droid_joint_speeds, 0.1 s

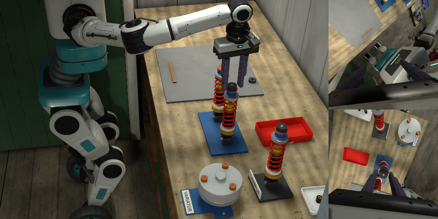R joints 121 56 -111 55 -79 104 -100, 503 -523 258, 0 0 -100, -99 -12 0, 42. L joints 144 35 -96 88 -20 104 -145, 276 92 466, -28 -31 -91, -51 -76 42, 128. Torso joints 345. Base. Camera 76 -1685 1124, 14 77 -62, 98 -18 -1

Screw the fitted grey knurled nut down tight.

[-0.08, -0.02, 0.12, -0.13, 0.00, 0.06, -2.07, 0.67, 0.00, -0.01, 0.00, -0.01, 0.00, 0.01, 0.00, 0.00, -0.002, 0.000, 0.000, 0.00]
